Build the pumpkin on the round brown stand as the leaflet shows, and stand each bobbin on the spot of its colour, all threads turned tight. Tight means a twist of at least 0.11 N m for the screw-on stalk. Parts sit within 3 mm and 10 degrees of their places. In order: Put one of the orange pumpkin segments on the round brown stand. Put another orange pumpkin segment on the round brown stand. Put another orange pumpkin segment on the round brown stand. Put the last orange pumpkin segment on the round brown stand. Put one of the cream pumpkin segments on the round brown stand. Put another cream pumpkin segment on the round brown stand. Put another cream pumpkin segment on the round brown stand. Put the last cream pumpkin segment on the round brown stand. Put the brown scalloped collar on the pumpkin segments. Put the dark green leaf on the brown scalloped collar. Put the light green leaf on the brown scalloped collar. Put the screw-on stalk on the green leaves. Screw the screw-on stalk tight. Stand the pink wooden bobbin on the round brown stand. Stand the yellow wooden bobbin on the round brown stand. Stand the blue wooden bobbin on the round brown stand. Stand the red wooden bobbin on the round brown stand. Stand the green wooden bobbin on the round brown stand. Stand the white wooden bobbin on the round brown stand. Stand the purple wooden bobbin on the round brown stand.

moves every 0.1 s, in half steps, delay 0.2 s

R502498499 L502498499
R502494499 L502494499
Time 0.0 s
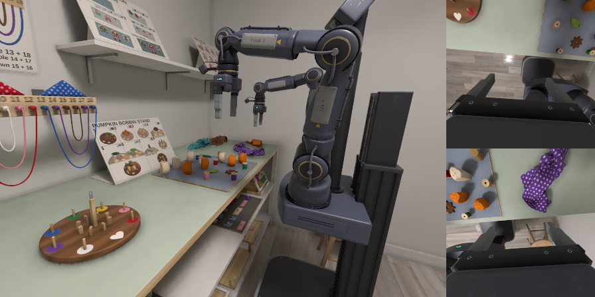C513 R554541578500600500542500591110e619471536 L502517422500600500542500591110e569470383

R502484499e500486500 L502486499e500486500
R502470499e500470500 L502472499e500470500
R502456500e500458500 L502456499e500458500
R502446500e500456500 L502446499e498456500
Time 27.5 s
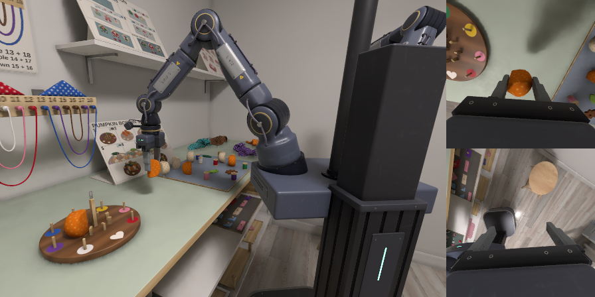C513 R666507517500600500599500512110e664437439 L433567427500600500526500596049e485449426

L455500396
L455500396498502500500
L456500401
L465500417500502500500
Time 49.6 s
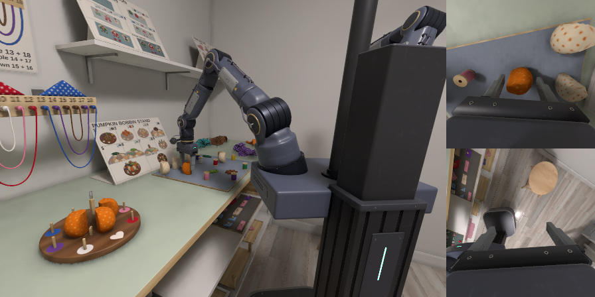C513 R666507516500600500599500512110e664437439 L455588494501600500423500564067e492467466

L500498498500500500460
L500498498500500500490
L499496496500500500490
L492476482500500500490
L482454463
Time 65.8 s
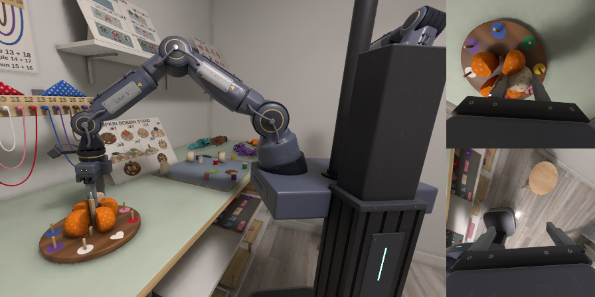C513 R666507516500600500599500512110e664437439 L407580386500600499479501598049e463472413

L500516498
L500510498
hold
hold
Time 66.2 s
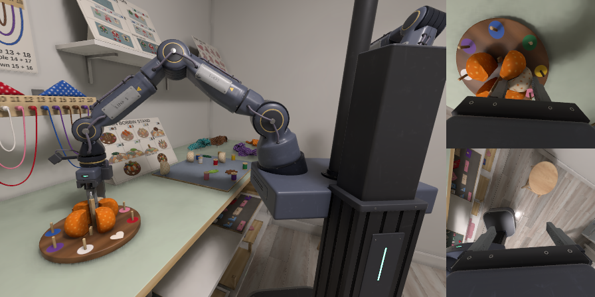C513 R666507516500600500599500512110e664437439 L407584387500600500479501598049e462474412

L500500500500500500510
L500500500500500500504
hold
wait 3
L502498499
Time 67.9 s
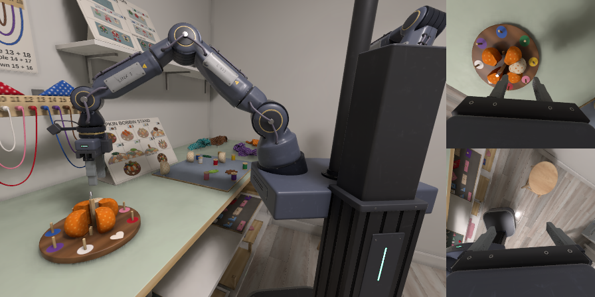C513 R666507516500600500599500512110e664437439 L408561390500600499479501598052e470462415

L534498613500504500500
L534508613500504500500
L532514611500504498500
L534516613500504498500
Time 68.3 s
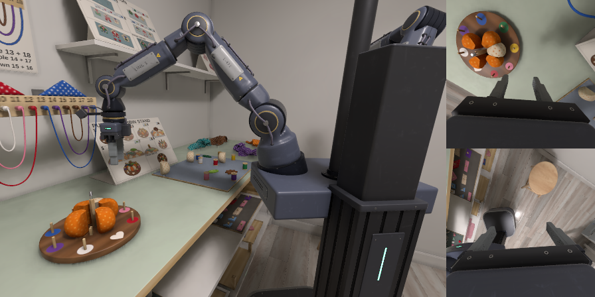C513 R666507516500600500599500512110e664437439 L414555411500600499481501598052e479453421

L535516616500504500500
L536514614502504500500
L534514613502504500500
L533514609500504500500
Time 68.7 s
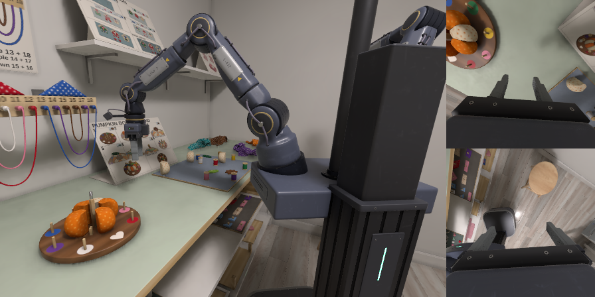C513 R666507516500600500599500512110e664437439 L421558434500600499484501599052e483451428

L532514613500504500500e503512540
L532514611502504500500
L532514611502504500500
L534514611
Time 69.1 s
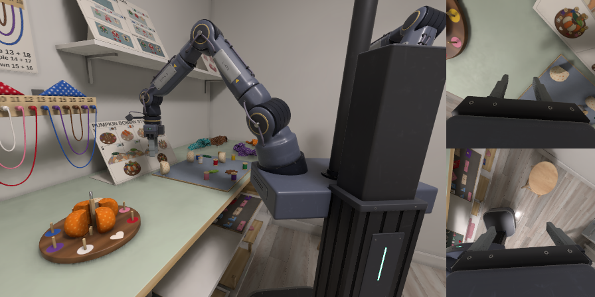C513 R666507517500600500599500512110e664437439 L428561458500600499487501599052e484453437

L534514611500504500500
L534516613
L534516613502504500500
L534514613502504500500
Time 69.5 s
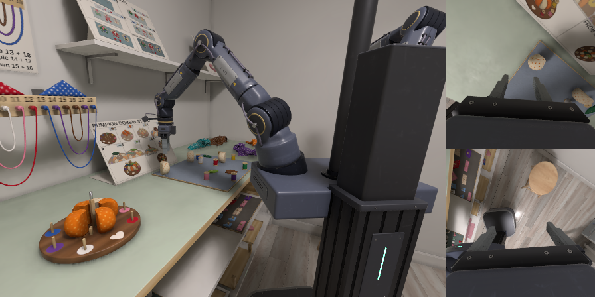C513 R666507517500600500599500512110e664437439 L434564481500600499489501599052e485457447

L532512611502504500500
L532514611500504500500
L534516611500504500500
L534516613502504500500
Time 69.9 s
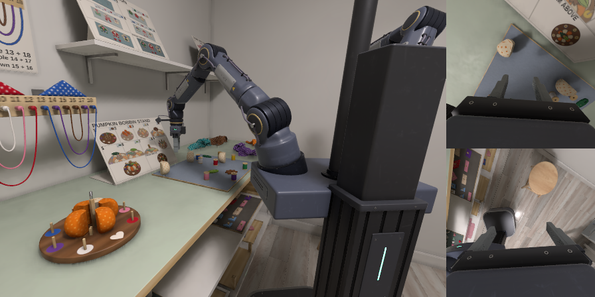C513 R666507517500600500599500512110e664437439 L441568505500600499492501600052e488464460

L531514609502504500500
L530512602
L527510589502504500500
L521508567
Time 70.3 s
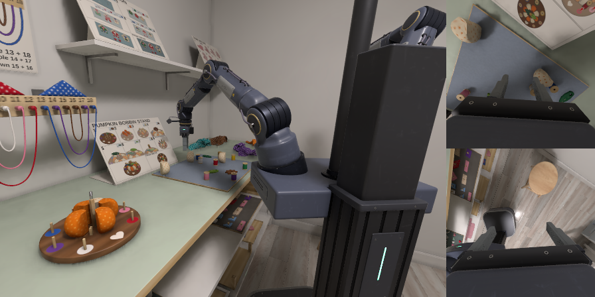C513 R666507517500600500599500512110e664437439 L448571528500600499495501600052e491477473

L510504535
hold
hold
hold
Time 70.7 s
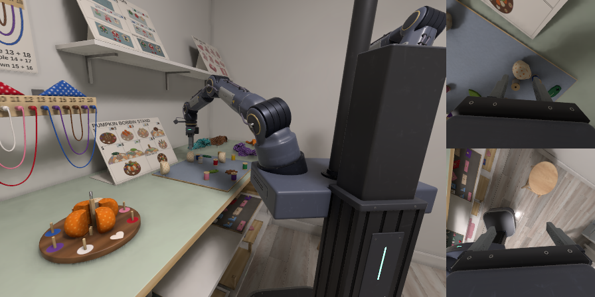C513 R666507517500600500599500512110e664437439 L452573543500600500497500600052e493488480

hold
hold
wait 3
L501518496500502500514
L501536496
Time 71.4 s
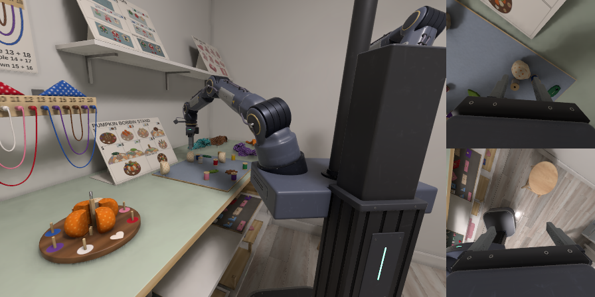C513 R666507516500600500599500512110e664437439 L452573543500600500497500600052e493488480

L501550496499502498500
L500548498
L500544498
L500534498
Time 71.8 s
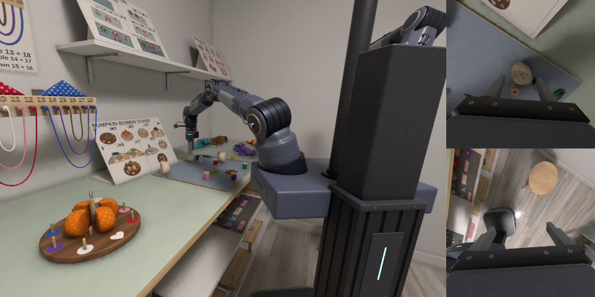C513 R666507517500600500599500512110e664437439 L452581542501600499498501600066e492492481

L500518498
hold
hold
L500498498
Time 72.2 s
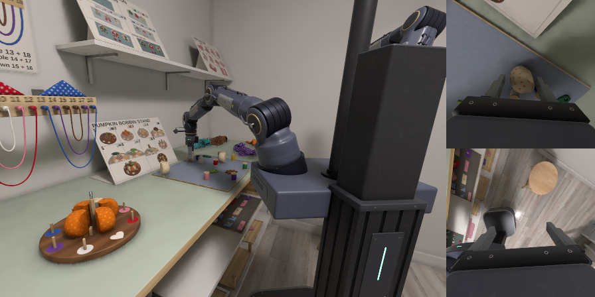C513 R666507517500600500599500512110e664437439 L452587542501600499498501600066e491497482

L500498498502500500460
L500498498502500500460
L502498499500500500460
hold
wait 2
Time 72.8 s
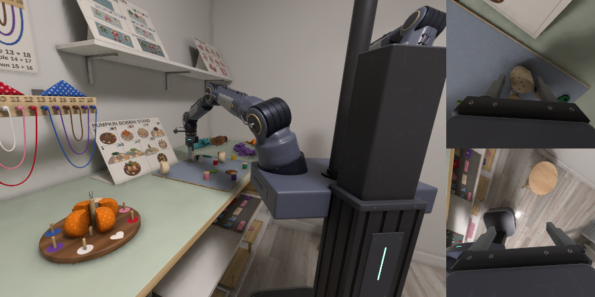C513 R666507516500600500599500512110e664437439 L452587542500600500498500600066e491497482

hold
L500498498500500500460
L500498498500500500460
L500498498500500500490
